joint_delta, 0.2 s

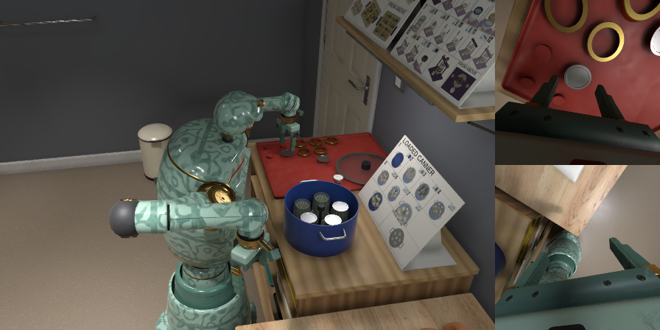R joints 66 136 -38 141 -87 101 -167, 229 -419 195, 0 0 -100, -48 -88 0, 110. L joints 132 112 -111 123 131 -127 96, 304 507 61, -1 -1 -100, 62 -78 1, 68. Torso joints 232. Base. Camera 319 -1267 1100, -9 83 -54, 99 10 -1

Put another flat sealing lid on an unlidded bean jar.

R500501501500500500499500 L525512460503466514487500 B500500500
